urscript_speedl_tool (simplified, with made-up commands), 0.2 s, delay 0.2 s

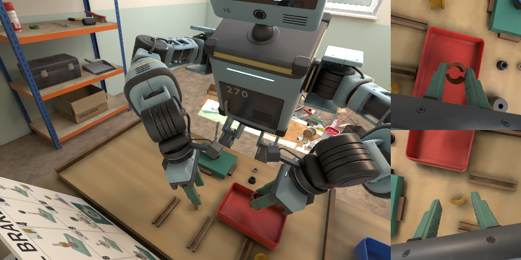R 33 418 326, 38 92 -6, -14 -1 -99, 47. L 177 409 304, -41 87 26, 53 -1 85, 28. Base. Camera 495, 4 59 81, 100 -6 0

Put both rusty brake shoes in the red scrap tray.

right: speedl(in_tool([-0.026, 0.002, 0.055, -0.01, -0.04, 0.05]), a=5)
right: rq_move(147)
left: speedl(in_tool([-0.034, 0.000, 0.064, 0.00, 0.02, 0.00]), a=5)
left: rq_move(255)
set_base([0.000, 0.000, 0.00])
